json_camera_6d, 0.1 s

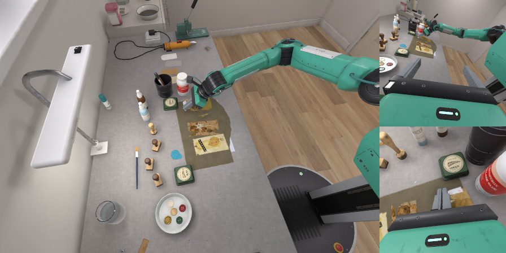R -20 -98 860, -62 43 65, -5 -85 52, 2. L 180 311 391, 7 -75 66, 97 -10 -22, 110. Camera 706, -3 -52 -85
{"right": {"position": [-0.020, -0.098, 0.860], "rotation": [-0.779, -0.289, -0.556, -0.052, -0.855, 0.517], "gripper": 0.002}, "left": {"position": [0.180, 0.311, 0.391], "rotation": [-0.234, -0.654, -0.719, 0.970, -0.105, -0.220], "gripper": 0.110}}

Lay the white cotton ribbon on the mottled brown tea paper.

{"right": {"position": [-0.020, -0.098, 0.860], "rotation": [-0.779, -0.290, -0.556, -0.051, -0.855, 0.517], "gripper": 0.028}, "left": {"position": [0.180, 0.311, 0.391], "rotation": [-0.233, -0.654, -0.720, 0.970, -0.104, -0.219], "gripper": 0.110}}
